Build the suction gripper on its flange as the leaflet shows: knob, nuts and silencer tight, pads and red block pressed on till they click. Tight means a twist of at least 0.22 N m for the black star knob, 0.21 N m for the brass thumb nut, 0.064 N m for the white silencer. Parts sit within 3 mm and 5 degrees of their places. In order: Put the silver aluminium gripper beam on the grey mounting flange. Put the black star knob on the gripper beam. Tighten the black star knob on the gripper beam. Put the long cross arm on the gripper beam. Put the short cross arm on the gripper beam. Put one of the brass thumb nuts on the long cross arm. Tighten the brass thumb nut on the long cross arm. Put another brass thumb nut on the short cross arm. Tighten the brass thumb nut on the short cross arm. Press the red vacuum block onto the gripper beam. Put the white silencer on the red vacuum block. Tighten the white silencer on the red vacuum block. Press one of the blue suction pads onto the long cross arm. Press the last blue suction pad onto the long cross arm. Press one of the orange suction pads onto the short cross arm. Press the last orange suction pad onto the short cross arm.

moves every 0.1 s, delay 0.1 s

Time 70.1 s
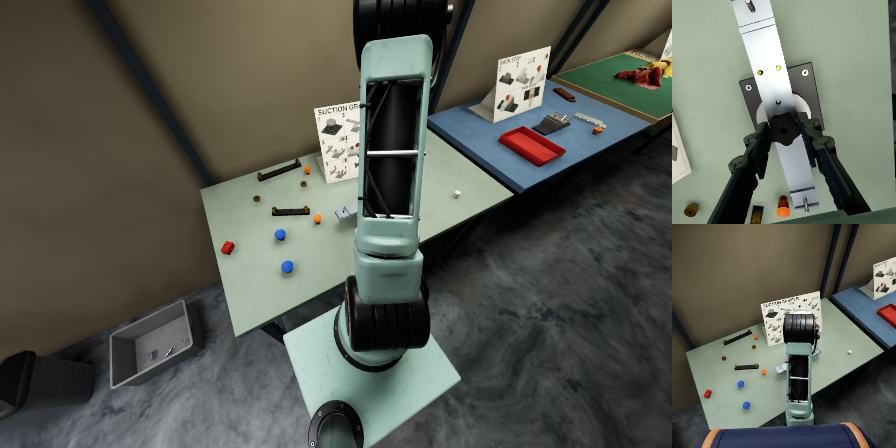C555 R537649391500600500539500408036e517518331 E473555

R501500500500548500500
R501500500500548500500
R501500499500549500500
R501500499500548500500
R501500499500548500500
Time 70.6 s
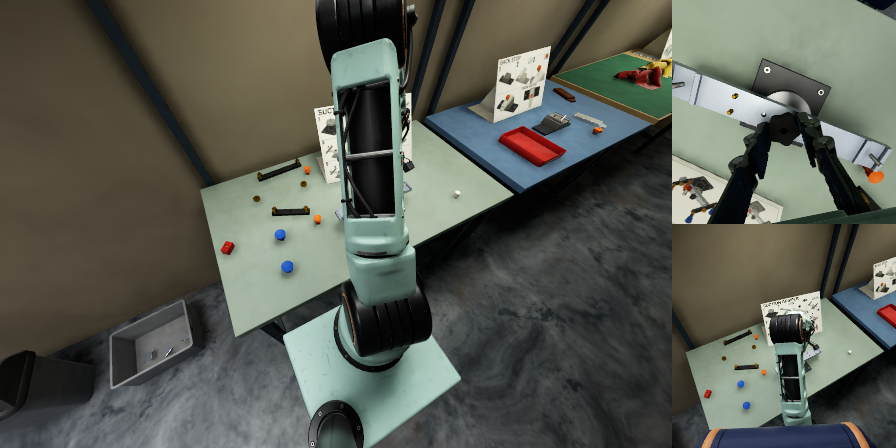C555 R536649391499600500450500414036e508520333 E473555

R501500499500549500500
R501500499500548500500
R501500499500545500500
R500500499499537500500
R500500499499525500500
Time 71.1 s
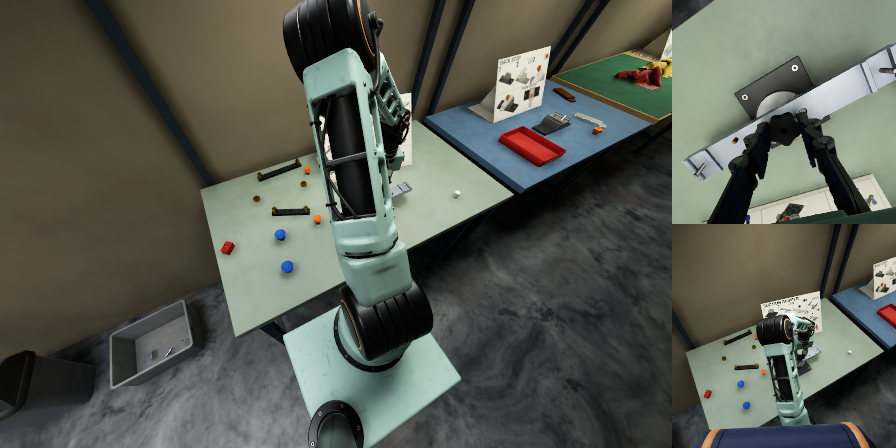C555 R536649392499600501403500478036e499523334 E473555

R500500499499514500500
hold
hold
R500499499500502500518
hold
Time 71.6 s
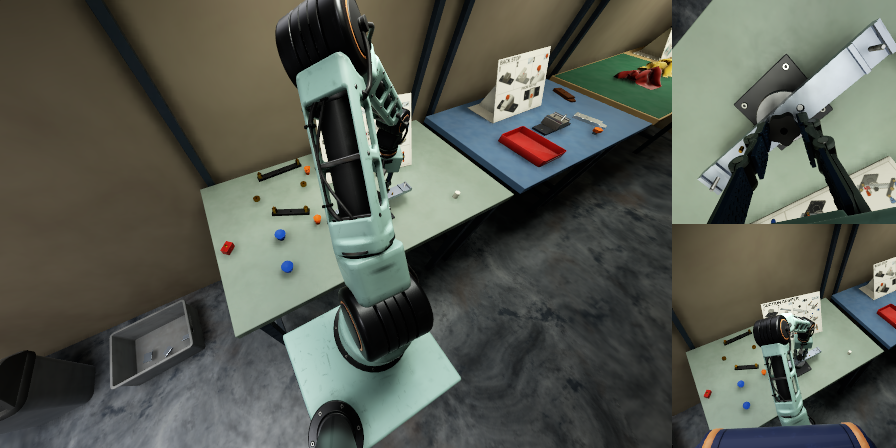C555 R536649392499600501400500499036e497525335 E473555

R500499500
hold
hold
R500496500
R500491500
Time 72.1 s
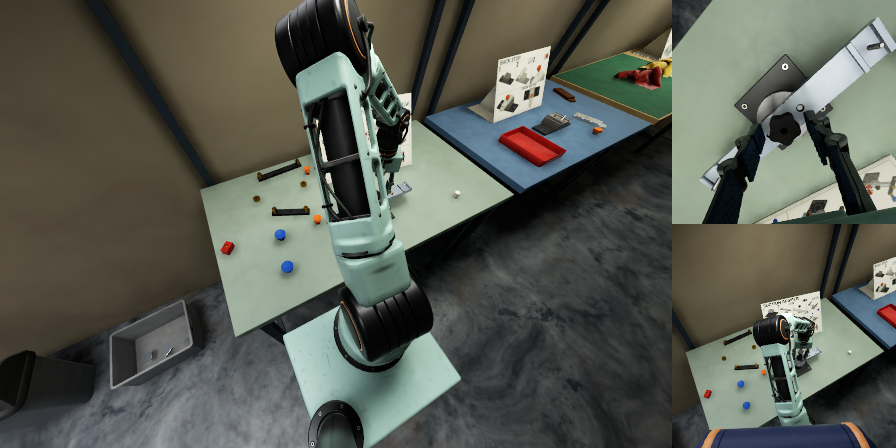C555 R536649392500600501400499501054e496525335 E473555

R499484500500499500500
R496477501500497500500
R488477504500492500500
R480481508500486500500
R469489511500480500500
